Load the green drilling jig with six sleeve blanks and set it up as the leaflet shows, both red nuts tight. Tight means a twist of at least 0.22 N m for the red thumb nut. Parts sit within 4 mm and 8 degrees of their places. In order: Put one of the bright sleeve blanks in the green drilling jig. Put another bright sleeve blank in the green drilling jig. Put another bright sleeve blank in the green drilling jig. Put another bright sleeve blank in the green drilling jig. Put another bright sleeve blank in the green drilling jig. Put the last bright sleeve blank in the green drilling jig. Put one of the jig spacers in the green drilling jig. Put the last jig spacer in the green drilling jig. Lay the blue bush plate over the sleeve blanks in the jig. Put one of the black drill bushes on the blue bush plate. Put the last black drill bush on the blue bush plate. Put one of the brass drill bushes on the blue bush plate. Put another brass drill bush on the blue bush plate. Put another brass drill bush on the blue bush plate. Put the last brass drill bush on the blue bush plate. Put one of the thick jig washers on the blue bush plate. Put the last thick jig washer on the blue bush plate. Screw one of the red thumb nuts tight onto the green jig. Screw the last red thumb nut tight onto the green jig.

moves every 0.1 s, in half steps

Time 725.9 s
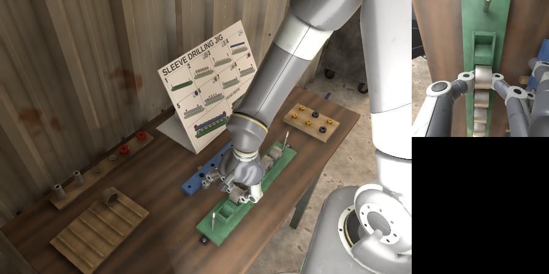C546 R528686377500600499423500564000t500490674i530594676m500507677r470603673e559525360

Rt500510496m500485493r500502499
R500500500t500501500m500499500r500501500
Rt500498500m500501500
Rt500497500m500502500
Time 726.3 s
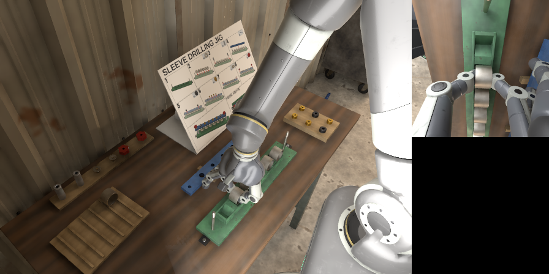C546 R528686377500600500423500564000t500488675i530594676m500509678r470603673e559525360

Rt500496499m500503499r500499501
Rt500492500i500509496m500508500r500506496
Rt500484500i500519490m500519500r500513491
Rt500483501i500518490m500519501r500511492
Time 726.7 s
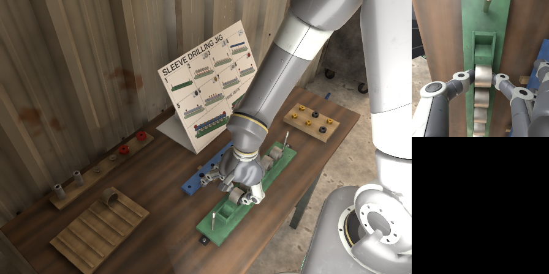C546 R528686377500600500423500564018t500479675i530606670m500520677r470611668e559525360

Rt500486501i500516490r500511492
Ri500513491r500510492
Ri500511492r500509492
Ri500507494
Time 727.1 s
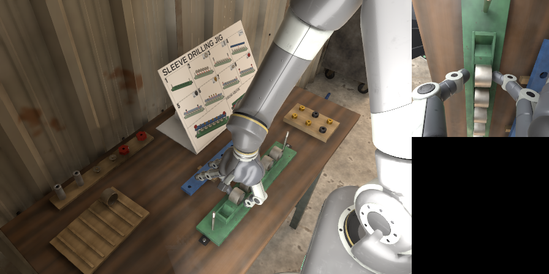C546 R528686377500600500423500564038t500469676i530621660m500530678r470621660e559525360

R500492500i500503497r500503497
R499474503t500499500r500505496
R492458502500492500500i500504496r500505496
R481450500500480500500i500503497r500505496
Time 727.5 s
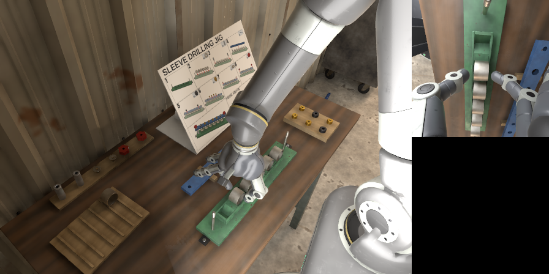C546 R527679378500600500420500561040t500468676i530621661m500531678r470624658e564522356

R467456496500466500500i500505496
R453470496500450500500
R442482500497440499500
R436490501497436499500
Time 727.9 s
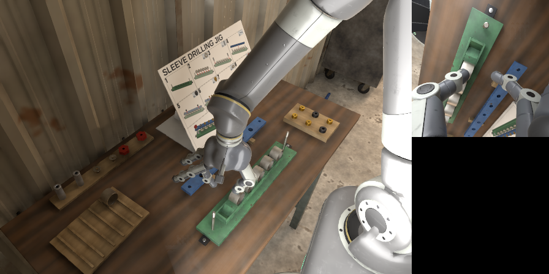C546 R516673377500600499403500524040t500467676i530625657m500531678r470625657e565521354

R434496502500436500500
R436498501500436500500
R437500503500436500500
R435500504500436500500
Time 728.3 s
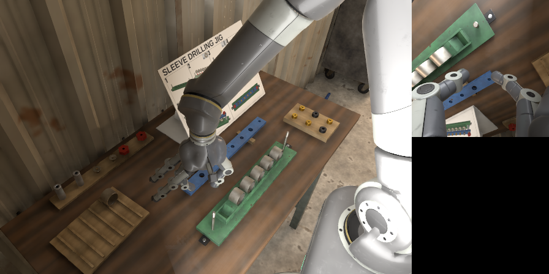C546 R501673377501600500403501474040t500467676i530625656m500531678r470625657e560525360

R434500502499436503500e480526540
R437500503499438503500e481528539
R438500505500438500500e476528533
R435500504500436500500i500499500e472530531
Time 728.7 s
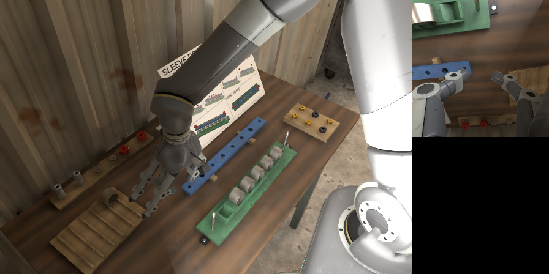C546 R486673377501600499428500431040t500467676i530625656m500531678r470625657e555531369

R434500502501436502500e472532531
R437502503501436502500
R437500503501436502500
R436500501500436500500
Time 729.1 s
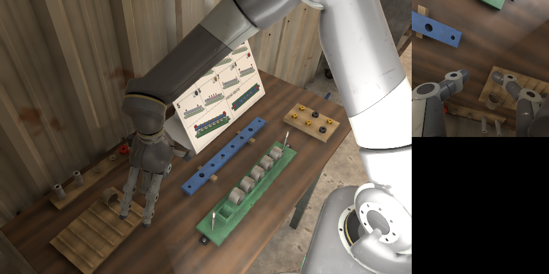C546 R472673378501600500471500404040t500467676i530624657m500531678r470625657e548539375

R436500501500438500500i500500501
R437502503501438502500
R437502503501436502500i500500501
R437502503501436502500
